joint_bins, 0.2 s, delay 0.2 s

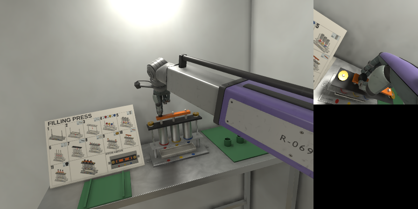R joints -23 103 179 -19 -72 35, 751 257 1101, 0 3 -100, 98 -17 -1, 18, tips 16 30 122, 24 63 123, 7 63 123, -8 29 64, -17 31 56. Torso joints 650. Base. Camera 8 356 1366, 95 -12 -29, -16 -98 -14

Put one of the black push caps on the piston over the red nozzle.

128 128 128 128 128 128 59 128 127 128 128 129 128 128 129 128 128 128 127 128 128 128 128 128 128 128
